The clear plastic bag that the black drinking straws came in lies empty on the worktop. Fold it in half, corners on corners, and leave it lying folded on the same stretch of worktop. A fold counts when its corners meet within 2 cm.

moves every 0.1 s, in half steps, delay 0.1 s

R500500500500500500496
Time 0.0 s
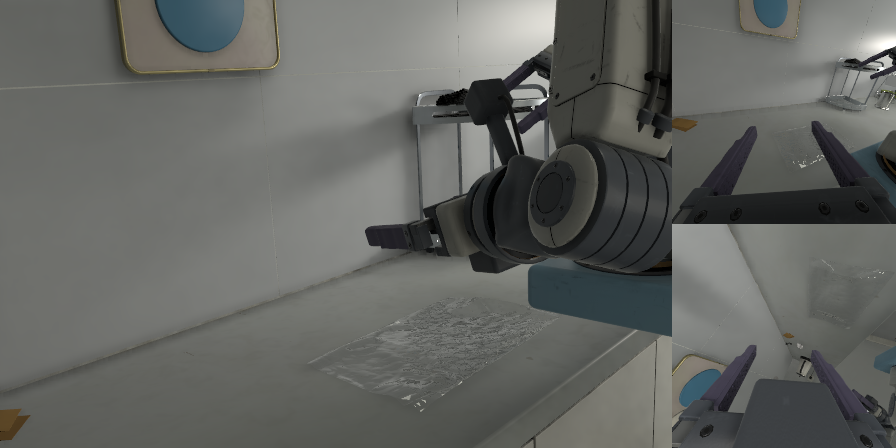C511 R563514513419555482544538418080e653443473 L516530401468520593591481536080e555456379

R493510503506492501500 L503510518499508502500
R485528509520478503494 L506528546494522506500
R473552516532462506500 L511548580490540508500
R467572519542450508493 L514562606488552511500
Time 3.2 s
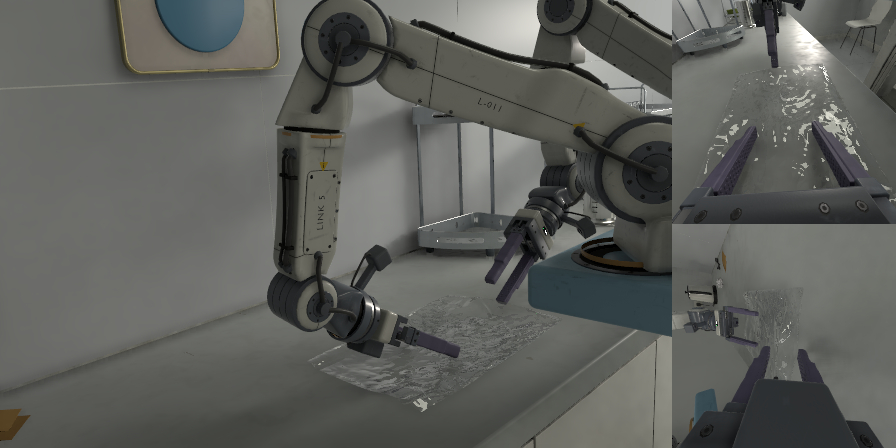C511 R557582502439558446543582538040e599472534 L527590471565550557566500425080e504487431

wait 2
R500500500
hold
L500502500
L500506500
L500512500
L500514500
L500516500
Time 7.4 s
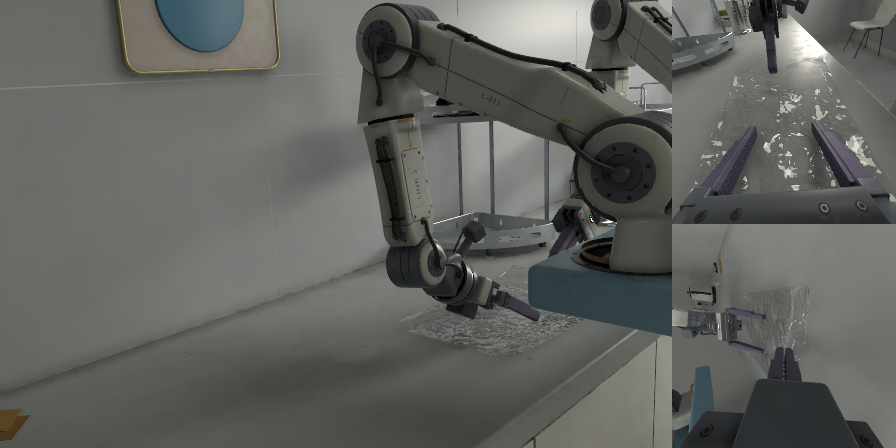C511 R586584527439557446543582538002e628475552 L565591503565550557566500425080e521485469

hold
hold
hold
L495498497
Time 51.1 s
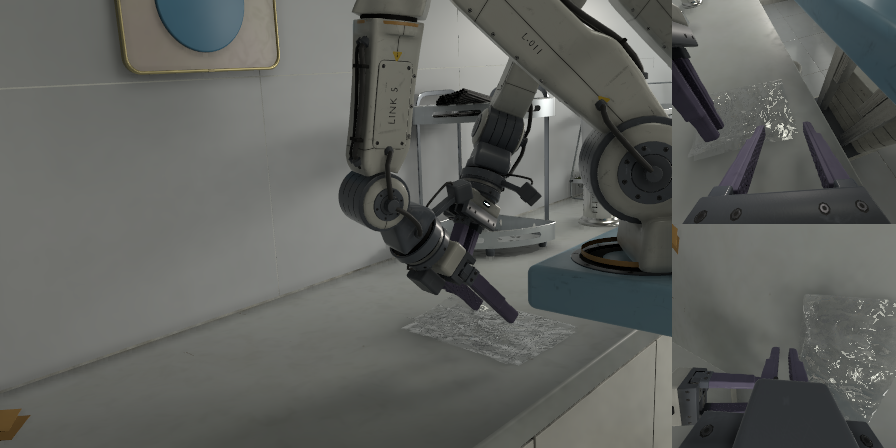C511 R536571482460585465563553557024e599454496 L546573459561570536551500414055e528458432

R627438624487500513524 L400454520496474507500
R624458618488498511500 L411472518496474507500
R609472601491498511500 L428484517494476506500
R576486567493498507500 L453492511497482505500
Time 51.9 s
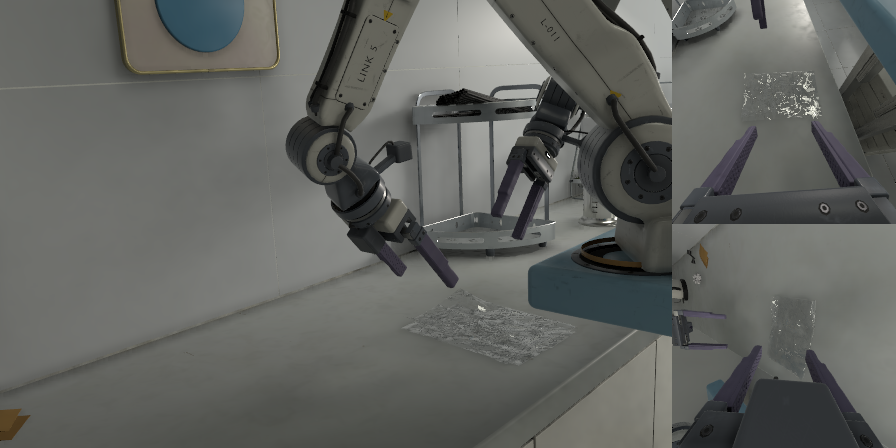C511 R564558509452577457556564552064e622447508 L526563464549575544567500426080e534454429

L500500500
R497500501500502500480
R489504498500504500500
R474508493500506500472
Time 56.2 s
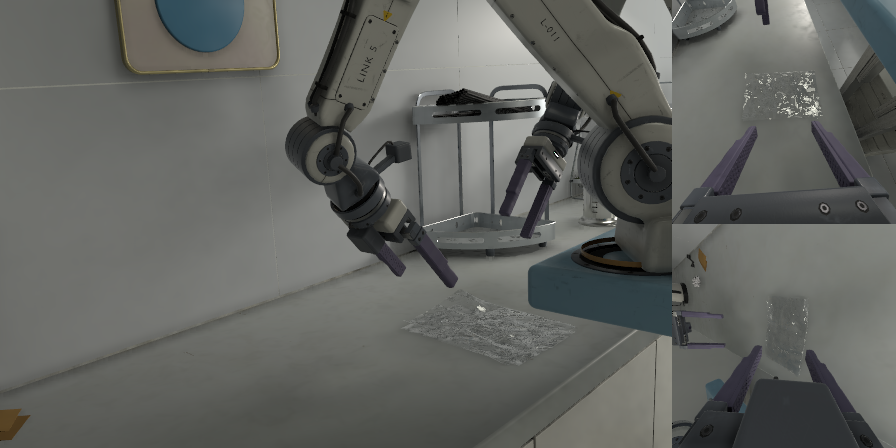C511 R568558511452577458558564550064e624446509 L526563464549575544567500426080e534454429

hold
hold
hold
hold
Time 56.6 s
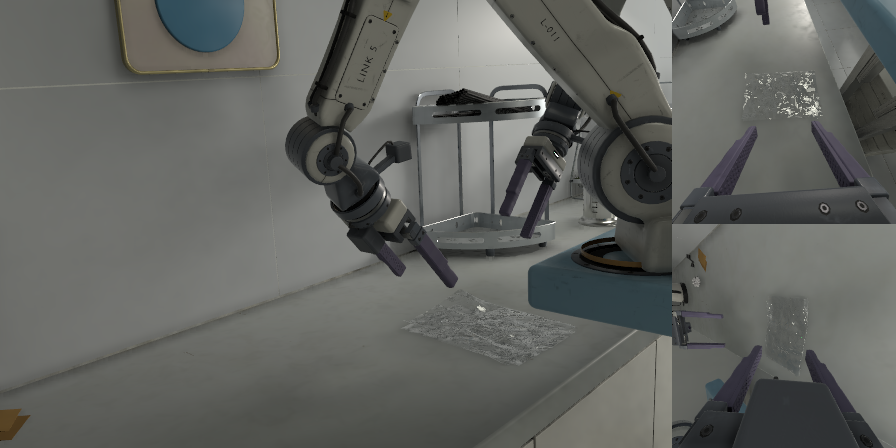C511 R568558511452577458558564550064e624446509 L526563464549575544567500426080e534454429

hold
hold
hold
hold
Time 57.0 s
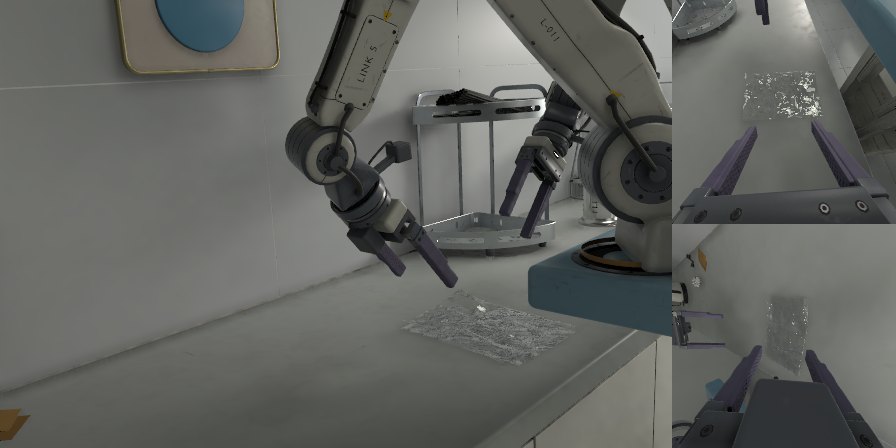C511 R568558511452577458558564550064e624446509 L526563464549575544567500426080e534454429

done
